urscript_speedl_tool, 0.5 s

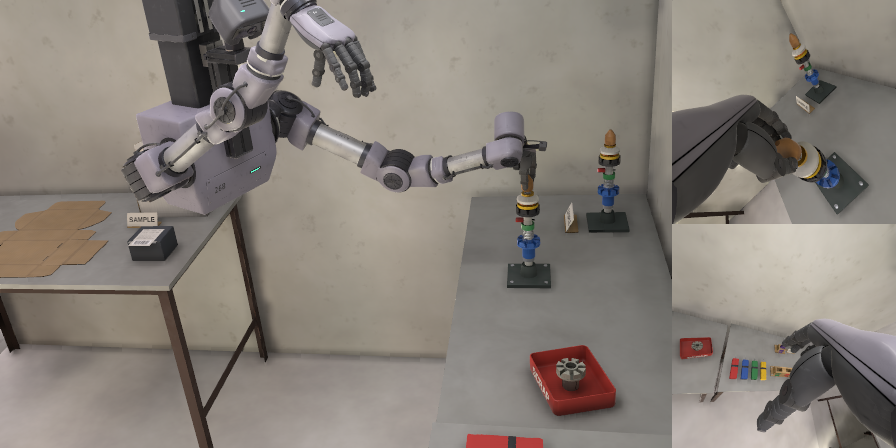R -38 370 1302, 0 100 0, 76 0 -65, 96, tips 15 -12 123, 26 105 124, 5 106 125, -16 106 122, -40 102 103. L 410 871 1890, 2 100 2, -43 3 -90, 24, tips 15 -27 124, 22 -67 125, 5 -65 125, -12 -43 56, -28 -40 51. Base. Camera 1912, -6 44 90, 99 13 0

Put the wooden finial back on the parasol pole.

speedl(in_tool([0.000, 0.000, 0.000, 0.00, 0.00, 0.00]), a=5) # right
rq_move(0) # right
set_thumb([0.000, 0.000, 0.000]) # right
set_index([0.000, 0.000, 0.000]) # right
set_middle([0.000, 0.000, 0.000]) # right
set_ring([0.000, 0.000, 0.000]) # right
set_little([0.000, 0.000, 0.000]) # right
speedl(in_tool([0.001, -0.003, -0.002, -0.06, 0.00, 1.15]), a=5) # left
rq_move(230) # left
set_thumb([-0.002, -0.006, -0.002]) # left
set_index([0.000, 0.004, -0.002]) # left
set_middle([0.000, 0.002, -0.001]) # left
set_ring([0.000, 0.000, 0.000]) # left
set_little([0.000, -0.002, 0.000]) # left
set_base([0.000, 0.000, 0.000])
